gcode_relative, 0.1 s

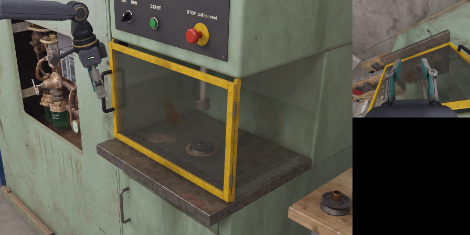R 468 233 302, 17 11 -98, -40 91 3, 48. Camera 770 -983 757, -6 91 -40, 100 7 0

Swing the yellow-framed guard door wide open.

G91 G1 X-7.1 Y23.5 Z-5.8 A0.1 B-1.0 C1.8 S47.6
